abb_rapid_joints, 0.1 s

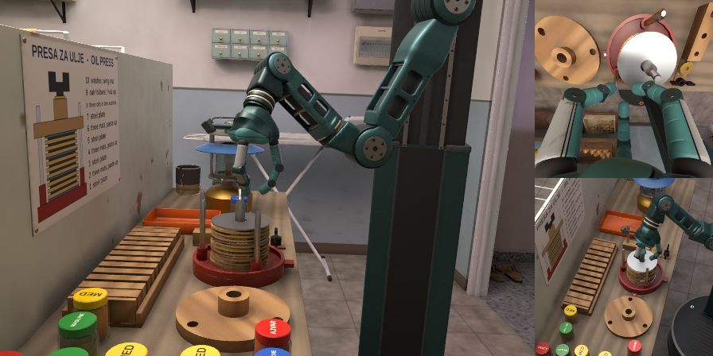R joints 65 19 113 31 -102 143, 303 -344 174, 0 -1 -100, -97 23 0, 27, tips 0 -22 153, 19 11 152, -19 11 152. Torso joints 739. Base. Camera 1172 -85 374, -95 -25 -20, -26 96 4
MoveAbsJ [64.8,19.0,113.3,30.9,-102.5,143.4], vmax, fine, tool0;
g_MoveTo 27.4;
Set_thumb [0.0,-21.7,152.6];
Set_index [19.3,11.1,152.3];
Set_middle [-19.1,11.0,152.1];
Set_torso [738.7];
Set_base [0.0,0.0,0.0];

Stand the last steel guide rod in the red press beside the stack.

MoveAbsJ [71.1,23.7,110.0,33.2,-105.3,141.2], vmax, fine, tool0;
g_MoveTo 28.0;
Set_thumb [0.0,-21.3,152.4];
Set_index [19.6,11.2,152.3];
Set_middle [-19.4,11.1,152.1];
